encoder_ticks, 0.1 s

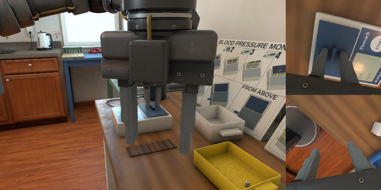R joints 131 41 -112 137 -72 25 -46, 385 -257 188, 0 0 -100, 77 -64 0, 54. L joints 107 13 -116 92 -68 16 -107, 552 126 66, 0 0 -100, -100 9 0, 24. Torso joints 703. Camera 292 -447 310, 35 88 -32, 93 -37 -1
3534,2509,777,3605,1233,2328,1526,54,3263,2201,732,3089,1278,2227,826,24,703

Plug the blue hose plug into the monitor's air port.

3534,2509,777,3605,1233,2328,1526,54,3265,2203,733,3091,1276,2229,829,24,703
